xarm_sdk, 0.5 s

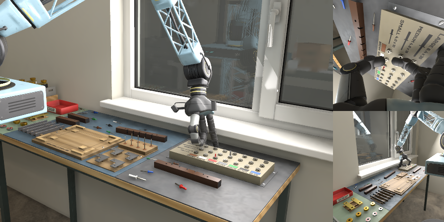R 576 -416 59, -34 -26 -90, 91 14 -38, 15, tips 0 -20 158, 30 124 157, 0 18 160, -30 119 162. Camera -450 -945 509, 80 53 -27, 55 -83 2
arm.set_servo_cartesian([575.6, -416.4, 58.7, -157.0, 11.0, 103.4])
arm.set_gripper_position(83)
arm.move_thumb(0.0, -20.3, 157.6)
arm.move_index(30.3, 124.2, 157.1)
arm.move_middle(0.0, 17.8, 159.9)
arm.move_ring(-30.3, 118.8, 162.1)

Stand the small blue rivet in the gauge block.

arm.set_servo_cartesian([578.4, -417.0, 49.1, -157.2, 11.0, 103.4])
arm.set_gripper_position(85)
arm.move_thumb(0.0, -20.2, 157.6)
arm.move_index(30.3, 124.0, 157.5)
arm.move_middle(0.0, 18.0, 159.8)
arm.move_ring(-30.3, 124.3, 156.5)
